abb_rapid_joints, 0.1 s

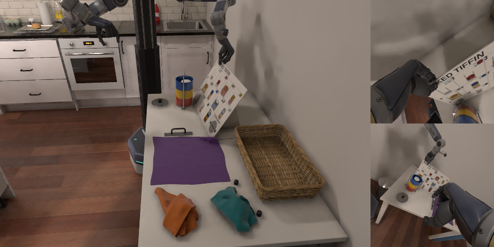R joints 86 66 -61 93 110 -95 -56, 399 -342 1240, 8 19 -98, 42 89 21, 38, tips 15 10 124, 15 84 126, 6 44 74, -10 40 66, -21 39 59. L joints 32 89 -103 71 77 -85 116, 569 218 1099, -9 -33 -94, -24 -91 34, 0, tips 16 -38 124, 22 -51 125, 4 -51 125, -12 -52 122, -27 -52 109. Torso joints 781. Base. Camera 1719 -556 1604, -75 36 -55, 43 90 0
T_ROB_R: MoveAbsJ [85.7,66.5,-61.0,93.1,110.4,-94.6,-56.3], vmax, fine, tool0;
T_ROB_R: g_MoveTo 38.5;
T_ROB_R: Set_thumb [14.7,10.2,124.0];
T_ROB_R: Set_index [15.1,83.9,125.6];
T_ROB_R: Set_middle [6.4,43.6,73.9];
T_ROB_R: Set_ring [-9.7,40.2,65.8];
T_ROB_R: Set_little [-21.4,38.8,59.3];
T_ROB_L: MoveAbsJ [31.9,88.8,-102.8,70.6,77.4,-84.5,115.9], vmax, fine, tool0;
T_ROB_L: g_MoveTo 0.0;
T_ROB_L: Set_thumb [15.8,-37.9,123.7];
T_ROB_L: Set_index [21.8,-50.6,125.3];
T_ROB_L: Set_middle [4.2,-51.1,125.2];
T_ROB_L: Set_ring [-12.2,-51.7,121.6];
T_ROB_L: Set_little [-27.2,-51.8,109.2];
Set_torso [781.4];
Set_base [0.0,0.0,0.0];

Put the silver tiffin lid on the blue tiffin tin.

T_ROB_R: g_MoveTo 38.2;
T_ROB_R: Set_thumb [14.8,10.3,124.0];
T_ROB_R: Set_index [15.1,84.2,125.3];
T_ROB_R: Set_middle [6.3,43.7,73.4];
T_ROB_R: Set_ring [-9.8,40.3,65.2];
T_ROB_R: Set_little [-21.0,38.9,59.0];
T_ROB_L: MoveAbsJ [32.9,89.0,-102.8,71.9,77.3,-84.6,115.7], vmax, fine, tool0;
T_ROB_L: Set_thumb [17.3,-56.5,116.2];
T_ROB_L: Set_index [20.2,-40.0,120.7];
T_ROB_L: Set_middle [3.9,-45.8,123.0];
T_ROB_L: Set_ring [-11.7,-48.3,119.9];
T_ROB_L: Set_little [-27.8,-51.2,108.6];
Set_base [0.0,-0.1,0.0];
